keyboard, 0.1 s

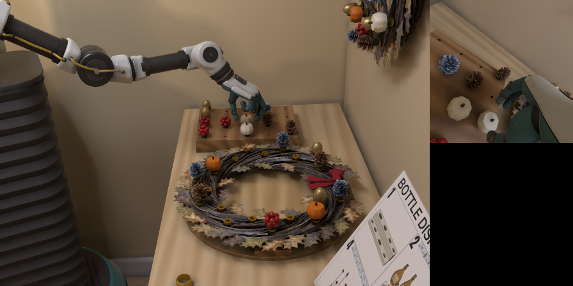R 56 656 1376, 0 100 0, 99 0 -12, 44, tips 15 17 124, 24 76 125, 6 76 125, -10 41 66, -22 39 60. Base. Camera 721, -3 47 88, 100 6 0

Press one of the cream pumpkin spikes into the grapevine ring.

> f8
